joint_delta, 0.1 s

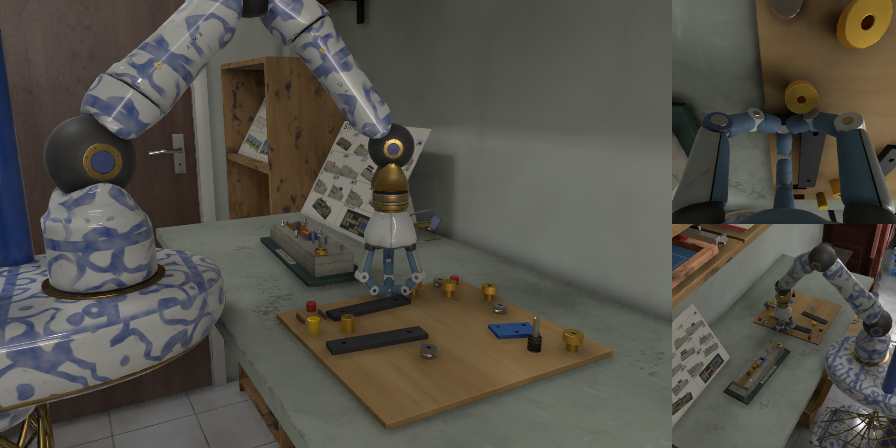R joints -12 39 -22 110 24 36 94, 499 -44 13, 0 0 -100, -49 -87 0, 9, tips 0 -12 131, 10 6 131, -11 7 132. Torso joints 588. Base. Camera 39 -784 351, 42 87 -24, 90 -44 -1

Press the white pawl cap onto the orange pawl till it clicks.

R497494497500497506502491t500505497i493496495m507496495
